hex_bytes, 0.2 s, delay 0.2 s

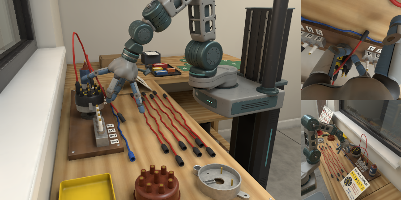R -151 331 890, -45 89 -2, -22 -14 -96, 10, tips 0 -15 157, 123 0 139, 0 15 157, -123 0 138. Base. Camera 1283, -1 36 93, 100 2 0

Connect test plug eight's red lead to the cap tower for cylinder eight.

800800800800800800FFF8008268018008008008007DC802800800800800800800
